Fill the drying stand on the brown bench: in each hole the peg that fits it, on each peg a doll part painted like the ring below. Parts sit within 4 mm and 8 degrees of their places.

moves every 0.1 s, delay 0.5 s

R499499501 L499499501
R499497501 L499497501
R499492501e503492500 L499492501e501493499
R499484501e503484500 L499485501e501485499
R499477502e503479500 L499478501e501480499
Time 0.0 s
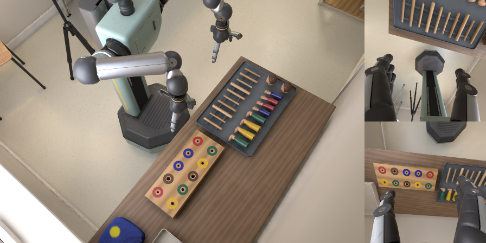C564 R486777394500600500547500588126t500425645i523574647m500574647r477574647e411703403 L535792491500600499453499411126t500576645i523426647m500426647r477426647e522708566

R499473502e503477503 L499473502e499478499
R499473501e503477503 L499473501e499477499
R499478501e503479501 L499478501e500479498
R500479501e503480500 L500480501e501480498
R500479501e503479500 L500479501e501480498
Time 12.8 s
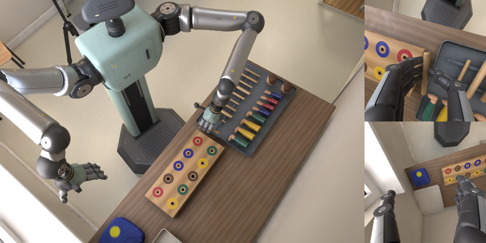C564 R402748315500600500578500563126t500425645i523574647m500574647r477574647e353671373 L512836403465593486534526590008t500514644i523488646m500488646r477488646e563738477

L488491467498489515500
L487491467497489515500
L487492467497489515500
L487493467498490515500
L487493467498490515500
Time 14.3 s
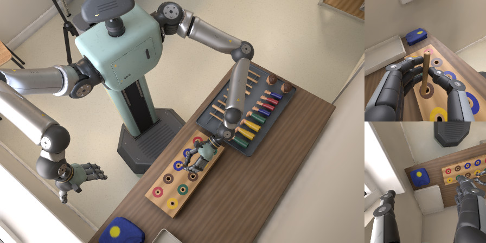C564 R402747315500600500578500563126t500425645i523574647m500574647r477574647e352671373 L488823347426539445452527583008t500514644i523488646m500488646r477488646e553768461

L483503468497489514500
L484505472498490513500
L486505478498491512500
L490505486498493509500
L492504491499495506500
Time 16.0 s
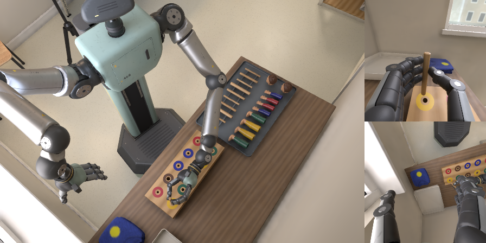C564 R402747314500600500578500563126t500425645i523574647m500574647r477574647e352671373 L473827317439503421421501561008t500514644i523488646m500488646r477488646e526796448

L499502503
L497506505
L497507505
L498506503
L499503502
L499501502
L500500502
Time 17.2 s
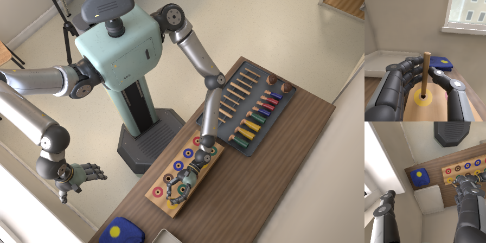C564 R402748314500600500578500563126t500425645i523574647m500574647r477574647e352671373 L472830319439503421421501561008t500514644i523488646m500488646r477488646e525797448

L499504501
L500504501
L500503501
L499501502
L500501502
L500501502
L500501501
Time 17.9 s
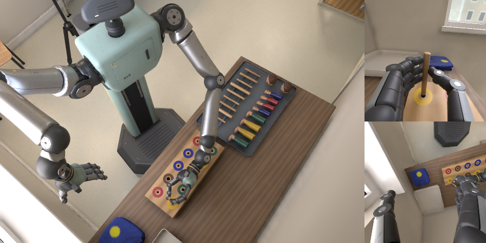C564 R402748314500600500578500563126t500425645i523574647m500574647r477574647e352671373 L472832319439503421421501561008t500514644i523488646m500488646r477488646e524798448

L500501501
hold
L500501502
L500502502
L500504501
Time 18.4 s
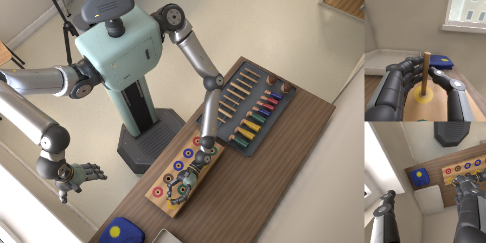C564 R402747314500600500578500563126t500425645i523574647m500574647r477574647e352671373 L472833319439503421421501561008t500514644i523488646m500488646r477488646e523798448

L500504501
L500504502
L500505502
L500505501
L500504501
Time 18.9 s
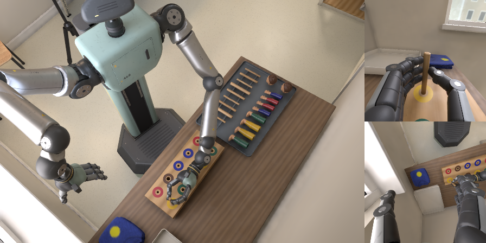C564 R402747315500600500578500563126t500425645i523574647m500574647r477574647e352671373 L472835319439503421421501561008t500514644i523488646m500488646r477488646e522799447

L500504501
L500504501
L500504502
L500503502
L500501501
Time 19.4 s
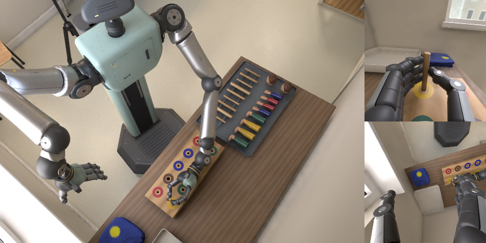C564 R402747314500600500578500563126t500425645i523574647m500574647r477574647e352671373 L472838319439503421421501561008t500514644i523488646m500488646r477488646e520799447

hold
hold
Lt500493497i500504498m500504498r500504498
Lt500498499i500501499m500501499r500501499
Lt500501500i500499500m500499500r500499500
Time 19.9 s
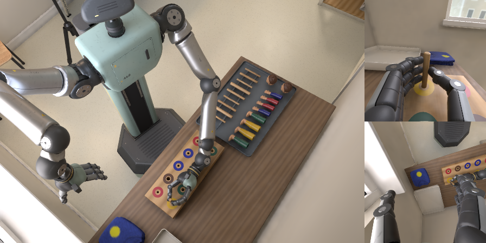C564 R402747315500600500578500563126t500425645i523574647m500574647r477574647e352671373 L472840319439503421421501561008t500514644i523488646m500488646r477488646e519800446

hold
L500500502t500501500i500499500m500499500r500499500
Lt500501500i500499500m500499500r500499500
Lt500503500i500497500m500497500r500497500
Lt500503500m500497500r500497500
Li500497500m500497500r500497500
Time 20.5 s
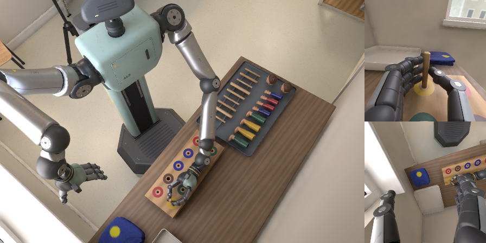C564 R402748314500600500578500563126t500425645i523574647m500574647r477574647e352671373 L472841319439503421421501561011t500516644i523487646m500487646r477487646e519800446

Lm500497500r500497500
L501499502t500502500i500497500
L503498506t500502500i500497500m500497500r500497500
L506498511500502498500
L511497518501505493500e522487507
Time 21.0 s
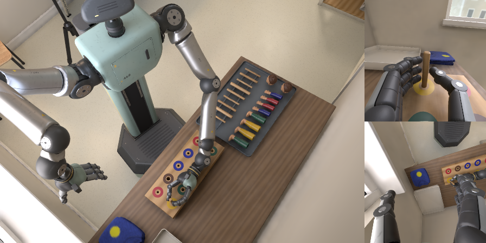C564 R402747314500600500578500563126t500425645i523574647m500574647r477574647e352671373 L472841319439503421421501561017t500518645i523484646m500484646r477484646e519800446

L515496523501508489500t500501500e531479508
L519495530502510486500
L518495535502511485500t500499500i500501500m500501500r500501500
L519494537502511484500i500501500m500500501r500500501
L519495538502511484500t500495499i500502500m500502500r500502500
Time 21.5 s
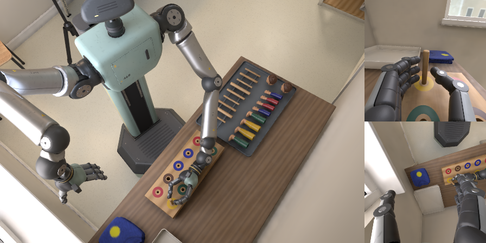C564 R402747314500600500578500563126t500425645i523574647m500574647r477574647e352671373 L474840323436506423423504564022t500520645i523481646m500481646r477481646e524798449

L518495538502511484500t500498500m500502500r500502500
L517495539502512484500t500497499e525464512
L516496538502512484500t500501501
L517496538503512484500t500498500i500501500m500501500r500501500
L517497539503512484500t500501501
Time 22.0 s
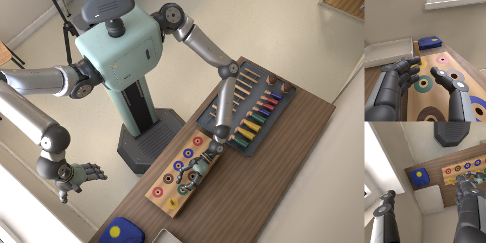C564 R402747315500600500578500563126t500425645i523574647m500574647r477574647e352671373 L485838340428528436440522577021t500519644i523482646m500481647r477481647e544783457

L516497538502511484500
L515498539502512484500e511469510
L515498538503512484500e509469508
L515499538503511484500e508471509
L514500538502511484500e507474509
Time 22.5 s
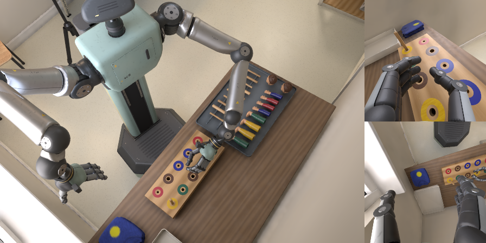C564 R402748314500600500578500563126t500425645i523574647m500574647r477574647e352671373 L496837363429554454469534589017t500518645i523483646m500483646r477483646e555765465

L514500538502512484500
L515501539503512484500
L514502538503511484500
L513502539502511484500
L513503539502511484500
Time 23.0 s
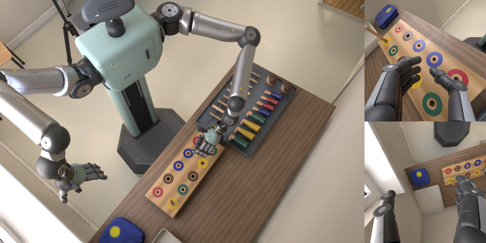C564 R402748315500600500578500563126t500425645i523574647m500574647r477574647e353672373 L505837383441575469499537593018t500518645i523483646m500483646r477483646e561750472

L514505539503511484500e502483508
L513506538503511484500e501486507
L513506538502512483500e500489508
L513508538502512484500
L513509537503511484500
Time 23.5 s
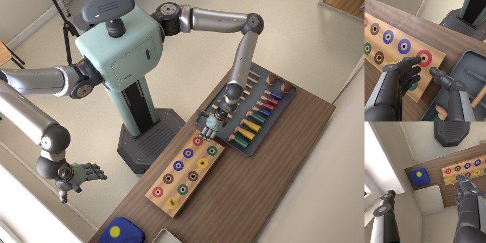C564 R402747315500600500578500563126t500425645i523574647m500574647r477574647e353672373 L514839404461590482528530591018t500518645i523483646m500483646r477483646e563740480

L510510533503509485500
Re502499499 L509510527502508487500e500510507
L507509521501507490500
L504507514501505493500
L502504508
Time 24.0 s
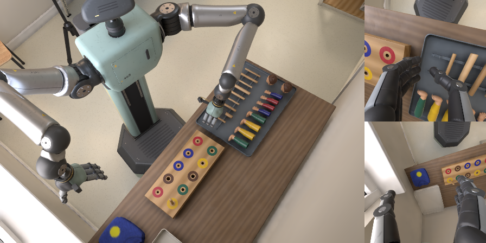C564 R402747315500600500578500563126t500425645i523574647m500574647r477574647e353671373 L522843422485598490551516584018t500518645i523483646m500483646r477483646e564735486

L500502504500501498500
L500501502
L500500501500500500500
hold
hold
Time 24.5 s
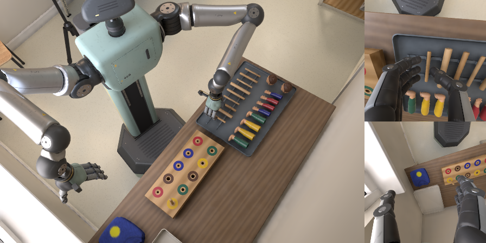C564 R402747315500600500578500563126t500425645i523574647m500574647r477574647e353671373 L526848432500600493562506578018t500518645i523483646m500483646r477483646e564738488

hold
hold
L499499500
hold
L499500500
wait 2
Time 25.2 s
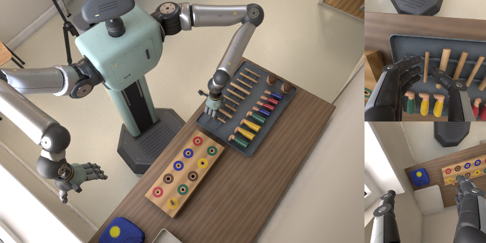C564 R402747315500600500578500563126t500425645i523574647m500574647r477574647e353671373 L526848432501600492562505578018t500518645i523483646m500483646r477483646e564738488

hold
L500507502
L501514502
L501517502
L501516501
L500512501
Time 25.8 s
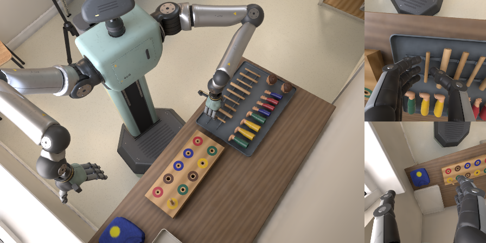C564 R402747315500600500578500563126t500425645i523574647m500574647r477574647e353671373 L526848432501600492562506578018t500518645i523483646m500483646r477483646e564739488

L500506500
R499499501 L499502500
hold
L499500501500499500500
Lt500496500i500503500m500503500r500503500
